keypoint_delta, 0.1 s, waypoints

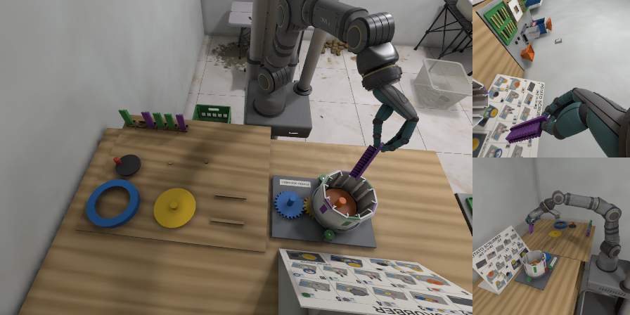R 299 392 274, -23 80 -55, 77 -19 -61, 1, tips 12 32 104, 21 45 105, 5 46 105. Base. Camera 1621, 0 85 53, 100 0 0

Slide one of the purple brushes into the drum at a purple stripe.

R552573473523518522517521529t500510496i499496498m500495498
